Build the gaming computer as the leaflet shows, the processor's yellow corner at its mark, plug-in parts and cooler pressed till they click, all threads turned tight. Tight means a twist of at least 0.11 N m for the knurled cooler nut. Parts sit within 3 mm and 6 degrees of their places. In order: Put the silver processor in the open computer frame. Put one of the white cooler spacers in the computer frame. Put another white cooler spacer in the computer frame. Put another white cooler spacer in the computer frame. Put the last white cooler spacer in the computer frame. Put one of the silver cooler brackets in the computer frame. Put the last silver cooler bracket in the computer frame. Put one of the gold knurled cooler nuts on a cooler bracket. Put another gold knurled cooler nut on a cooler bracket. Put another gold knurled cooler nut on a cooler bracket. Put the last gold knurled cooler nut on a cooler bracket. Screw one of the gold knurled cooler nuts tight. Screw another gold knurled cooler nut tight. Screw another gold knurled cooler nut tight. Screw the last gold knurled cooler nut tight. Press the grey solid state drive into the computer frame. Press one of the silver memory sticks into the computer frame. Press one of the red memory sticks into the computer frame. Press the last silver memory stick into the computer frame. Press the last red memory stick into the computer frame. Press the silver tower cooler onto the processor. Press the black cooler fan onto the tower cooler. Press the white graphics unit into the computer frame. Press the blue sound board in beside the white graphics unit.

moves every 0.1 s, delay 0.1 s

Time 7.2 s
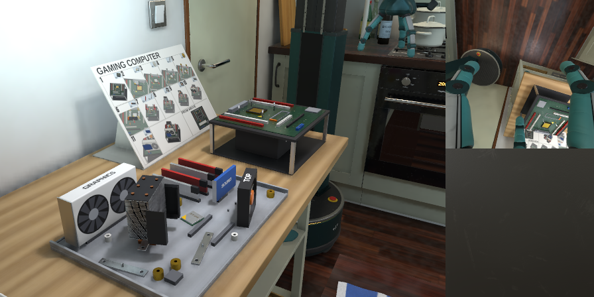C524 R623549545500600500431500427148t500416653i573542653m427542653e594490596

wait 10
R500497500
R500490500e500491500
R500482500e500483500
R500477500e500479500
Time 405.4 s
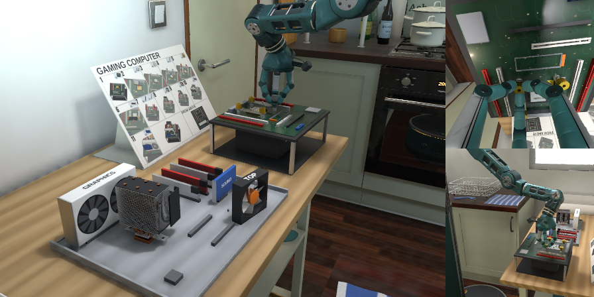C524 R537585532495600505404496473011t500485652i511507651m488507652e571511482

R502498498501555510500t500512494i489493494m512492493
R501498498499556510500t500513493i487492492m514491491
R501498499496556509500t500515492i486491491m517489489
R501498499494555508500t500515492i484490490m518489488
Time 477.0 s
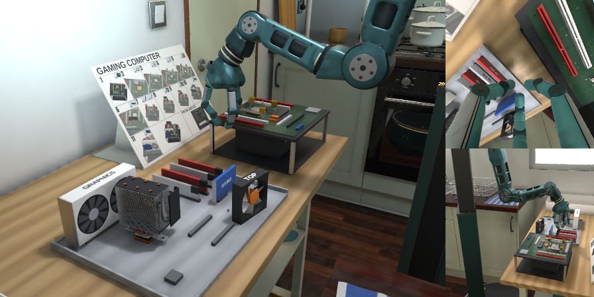C524 R497585482501600500599499484020t500482652i516509652m484509653e570541447

R455514461499491501500
R468521473500494501500
R483526486500496501500
R494519495
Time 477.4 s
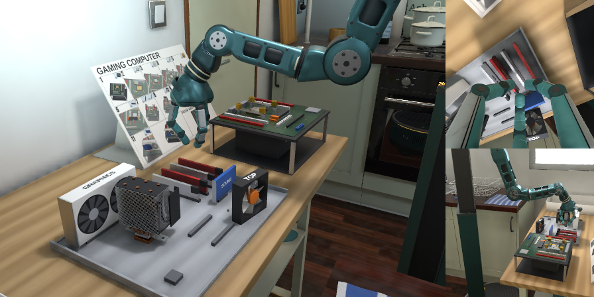C524 R479592467501600500600499497020t500482652i516509652m484509653e559538447

hold
hold
hold
R501517501
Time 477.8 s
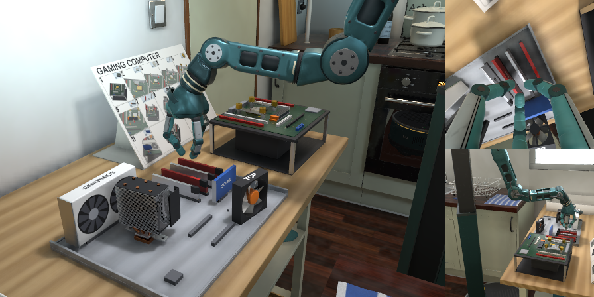C524 R478596465500600500600500498020t500482652i516509652m484509653e558538446

R501532500
R501533500
R500523500
R500512500
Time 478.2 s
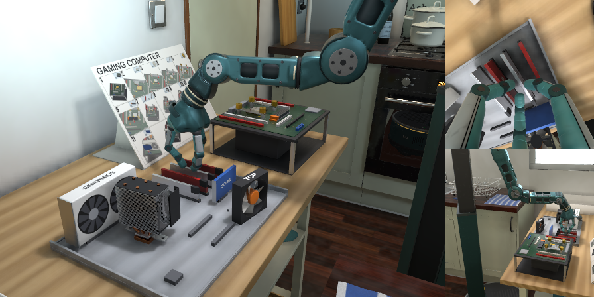C524 R478606466501600500600499498020t500482652i516509652m484509653e558538447

hold
hold
hold
Rt500503500i498499500m503498500
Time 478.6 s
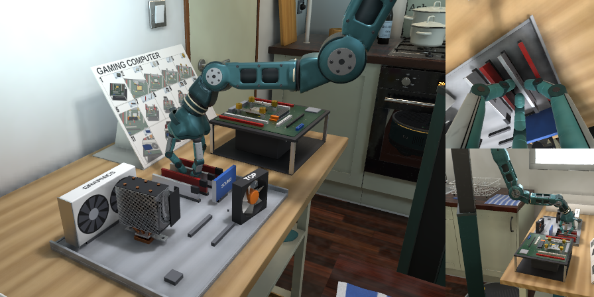C524 R478609466500600500600500498020t500482652i516509652m484509653e557537447

Rt500505500i496498500m505497500
Ri496497500
Rt500505500i495497500m505497500
Rt500505500i499500500m505497500
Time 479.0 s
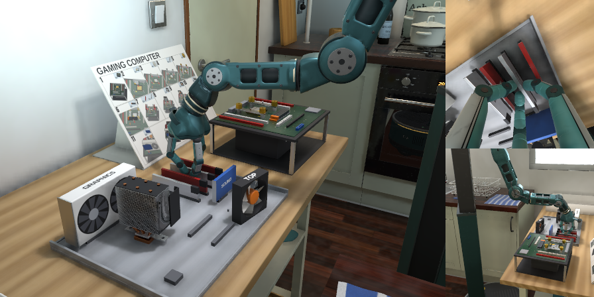C524 R478609466500600500600500498012t500486652i513507653m488507653e557537447

Rt500505500m501500499
Rt500506500
Rt500506500
Rt500506496i490494495m509495496
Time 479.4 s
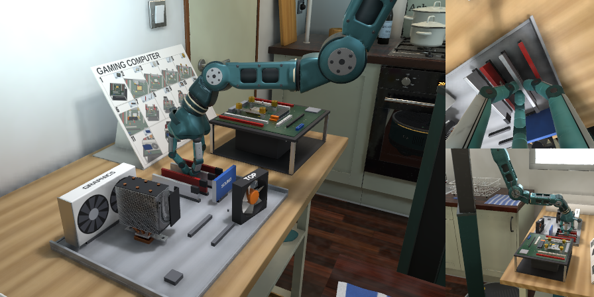C524 R478609466500600500600500498008t500491653i514508654m490506652e557537447

Rt500518488i475485483m524486484
Rt500527478i463479468m534480470
Rt500529477i461477464m534480466
hold
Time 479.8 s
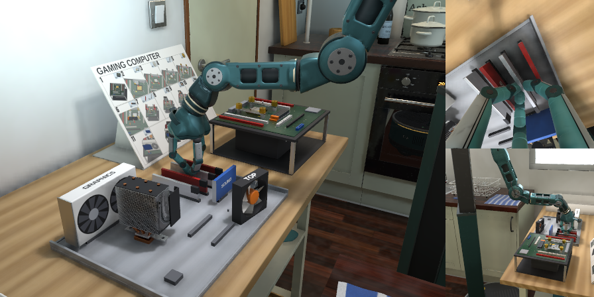C524 R478609465500600500600500498001t500494651i512507652m494503650e557537447

R500500500
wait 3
R499500499
hold
R499500499
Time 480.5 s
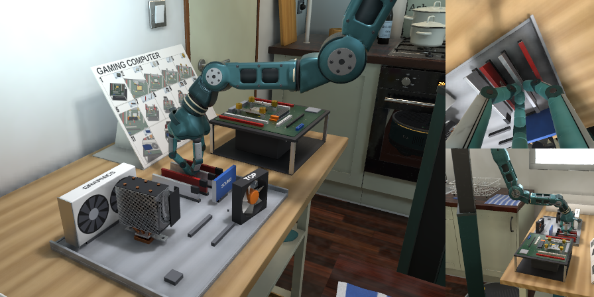C524 R478609465500600500600500498001t500494651i512507652m494503650e557537447

hold
hold
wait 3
R500485499
R501469500
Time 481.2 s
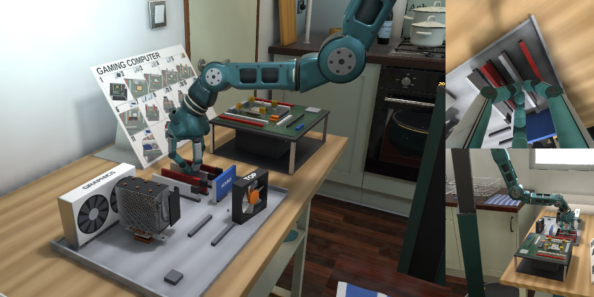C524 R478609465500600500600500498001t500494651i512507652m494503650e557537447

R505453506
R511447515500501500500
R520450529
R528462541500501499500
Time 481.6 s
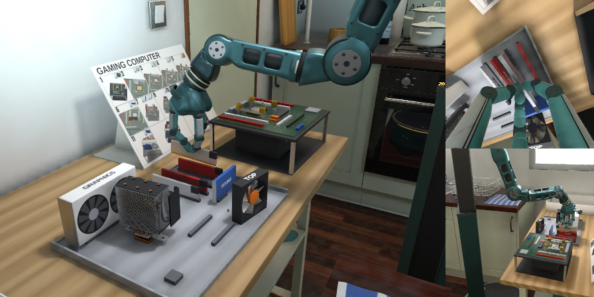C524 R480592468499600500600501498001t500495651i512507652m494503650e560538447

R534474549
R536482553500500498500
R538486554501500498500
R537486554
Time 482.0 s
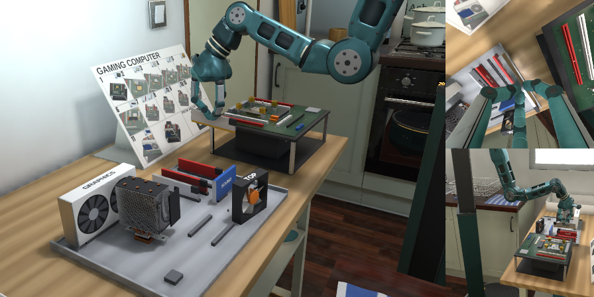C524 R493579486500600500600500497001t500495651i512507652m494503650e564539451

R537486553501501499500
R537486553
R537486553501501499500
R537486553
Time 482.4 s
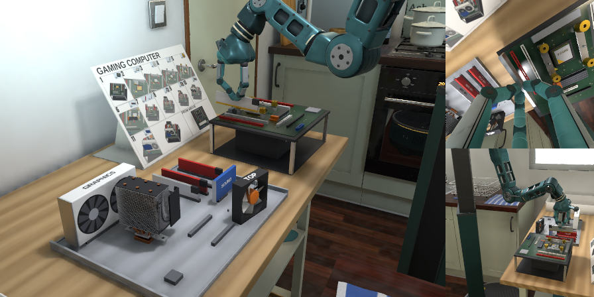C524 R509574509500600501600500496001t500495651i512507652m494503650e566538460

R537486553501501498500
R537489553
R534502549
R530517543
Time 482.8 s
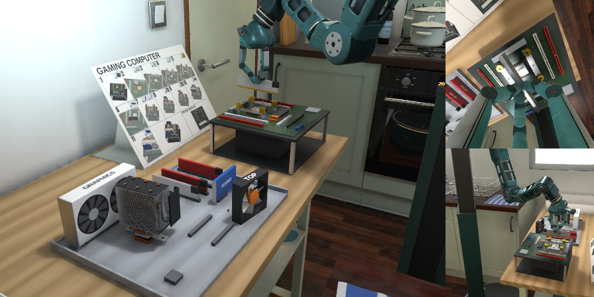C524 R524568531502600502600498495001t500495651i512507652m494503650e568533473

R520529527
R509531512
R501521502
R499508499
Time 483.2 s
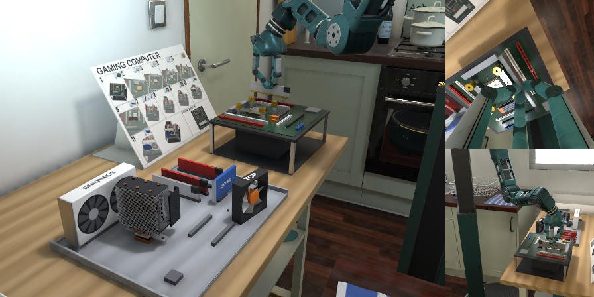C524 R533578543502600502600498495001t500495651i512507652m494503650e571531479

hold
R500500500501500500500
hold
R501504500
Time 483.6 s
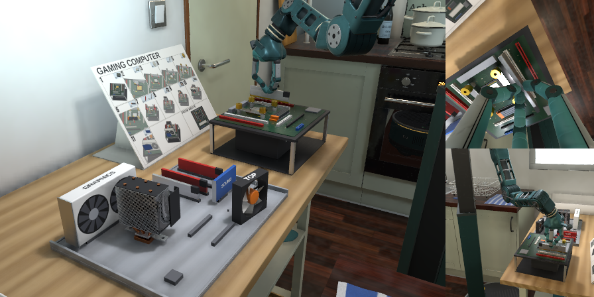C524 R533580543502600503600498495001t500495651i512507652m494503650e571531479

R501508499
R500507499
hold
R500500500
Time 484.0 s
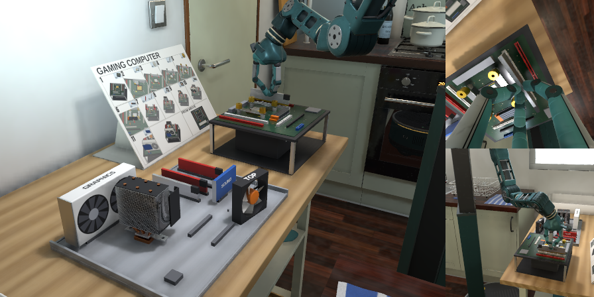C524 R534583543502600503600498495001t500495651i512507652m494503650e571531478

hold
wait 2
R500502500501501499500
R500504500
R500505500
